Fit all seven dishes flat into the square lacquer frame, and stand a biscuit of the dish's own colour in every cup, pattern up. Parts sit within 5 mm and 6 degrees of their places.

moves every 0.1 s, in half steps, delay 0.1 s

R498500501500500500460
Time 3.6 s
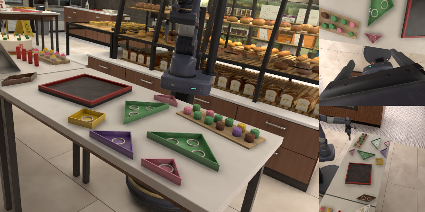C521 R527544557500600499402500522110e543465637

R489512493500510500460
R473532481500526500460
R455554468500544500460
R444570458500556500460
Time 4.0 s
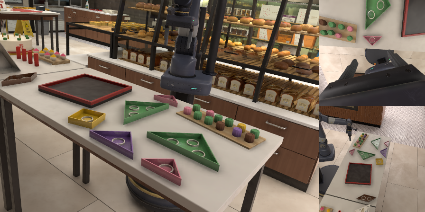C521 R524547555500600499405500531091e542465634

R439580455500560500460
R437584453500560500460
R439584455498562501460
R440584456498560501468
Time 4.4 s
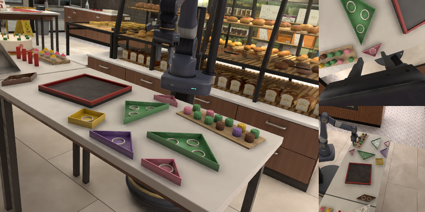C521 R511564545500600500427500568055e535469617

R443586459500556500500
R444588458500554500500
R451586463500550503500
R457580468500544503500
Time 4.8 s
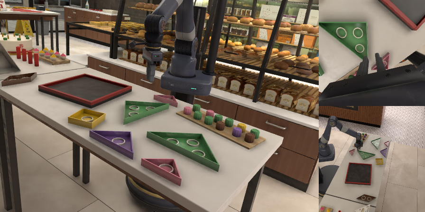C521 R497586535501600501467500594023e526477599

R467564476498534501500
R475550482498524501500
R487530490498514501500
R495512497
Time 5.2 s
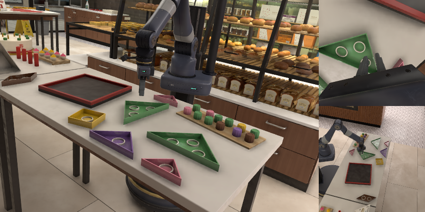C521 R490599530500600501490499599023e519485588

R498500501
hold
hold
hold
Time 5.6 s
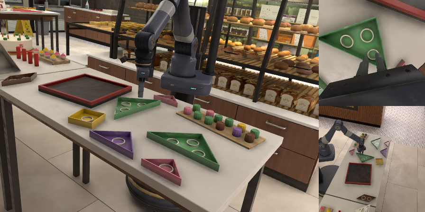C521 R490600529500600500491500600023e518486587

hold
R500498503
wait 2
R498498504
R489500515
R478500524
R472502529499502498500
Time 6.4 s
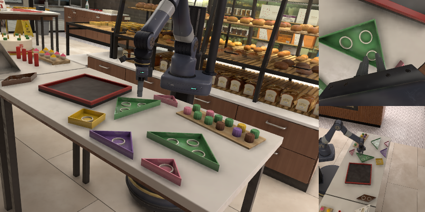C521 R488600531500600500491500600023e517486588

R472502529
R472502529498502501500
R475506526
R484528518
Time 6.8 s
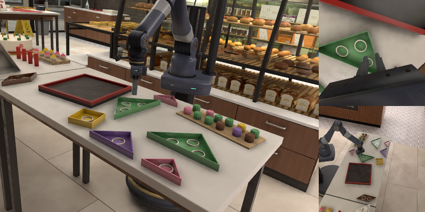C521 R483600537500600499492501600023e514485591

R494548508
R500542503
R501522502
R501508502
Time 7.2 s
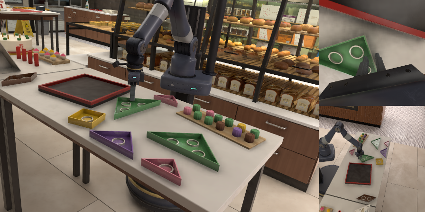C521 R481609539500600499492501600023e511488589

hold
hold
R500498500500500500478
hold
hold
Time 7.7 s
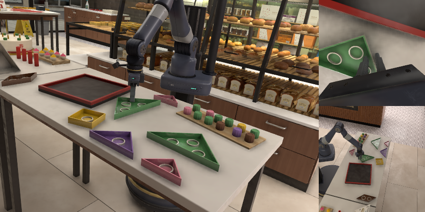C521 R481609539500600499492501600023e511489588

hold
hold
hold
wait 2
R501472502
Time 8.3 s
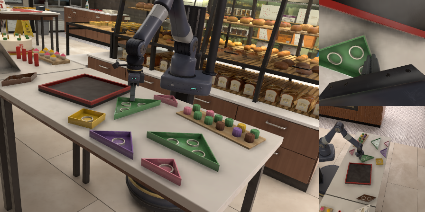C521 R481609539500600500492500600003e511489588

R497444503500504500500
R477426504499518498500
R455426509499532498500
R435446510500548500500
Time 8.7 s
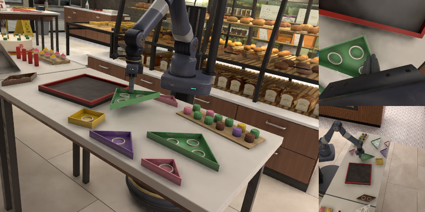C521 R477598539500600500501500600003e513485592

R424472512501558502500
R419490513500562500500
R419494513498562501500
R419496513498560501500
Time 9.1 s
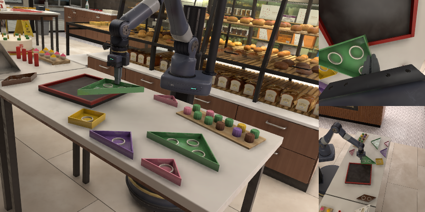C521 R463592542501600500538500592003e507486595

R419498513500560503500
R422500513501560502500
R424502512498560501500
R428508511498554501500
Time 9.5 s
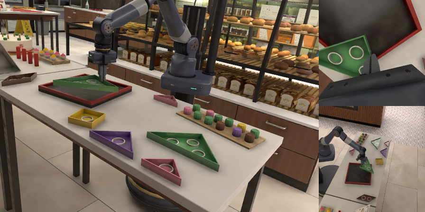C521 R443592545501600500580499561003e498491595

R438510510498546501500
R457516508500534503500
R471520506501522502500
R484514503500512500500
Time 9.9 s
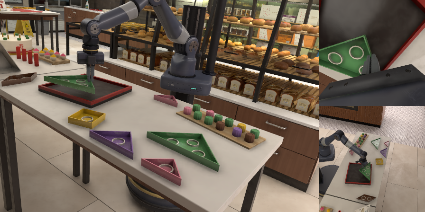C521 R432595547500600500594500534003e490498595

R496502501498504501500
hold
hold
hold
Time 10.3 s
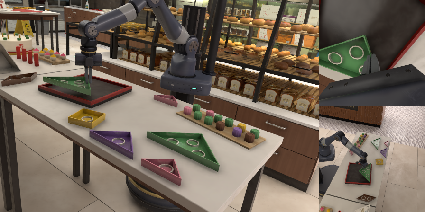C521 R430597547500600500596500529003e488500595

hold
R501504502498500504500
R501510502
R501514502497500503500
R501518502
R501520502
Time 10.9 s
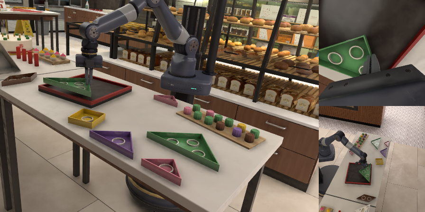C521 R430599547499600499596502529003e488500595

R500520500
R499518498
R500514497
R502508499
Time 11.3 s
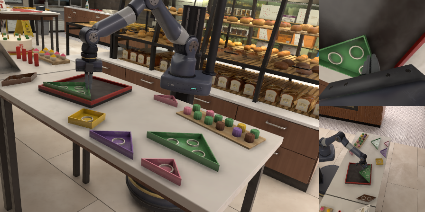C521 R430604547499600498596502529003e487502594

R501504502500500500513
R501502502
hold
hold
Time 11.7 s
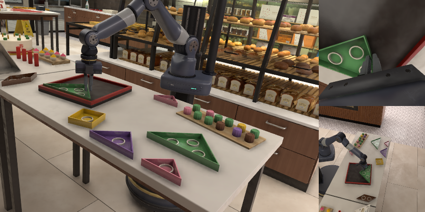C521 R430606546499600499596501529013e486503593

hold
hold
R501474502
R501450502502500499500
R501432502
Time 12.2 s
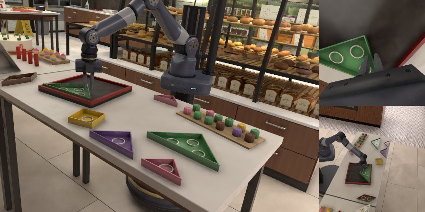C521 R430602546499600499596501529016e487502593

R501430502502500499500
R501452502
hold
hold
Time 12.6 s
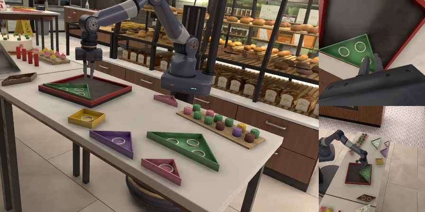C521 R430591546500600499596501529016e490498596

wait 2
B502505497
B506512491
B511521484
B516530478
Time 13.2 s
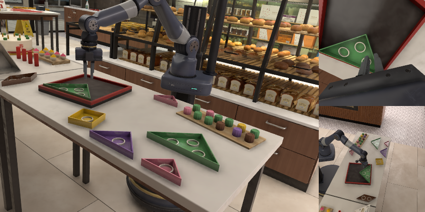C521 R430591547500600500596500529016e491498595

R503498500 B520538472
B523544467
B526549463
B529554459
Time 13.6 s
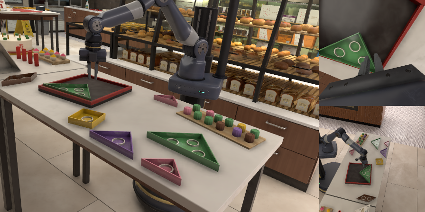C521 R436591544500600500598500520016e499498588

B531557457
B533560455
B532560455
B532559455
